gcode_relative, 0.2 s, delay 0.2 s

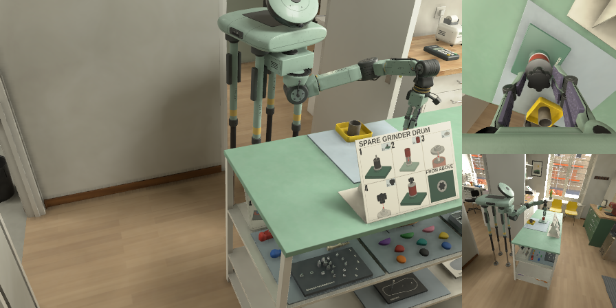R 750 210 1038, 0 0 -100, 25 -97 0, 49. Base. Camera 1624 -1267 1891, -70 45 -55, 54 84 0

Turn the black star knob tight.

G91 G1 X0.0 Y0.0 Z7.5 A0.0 B0.0 C0.0 S51.1
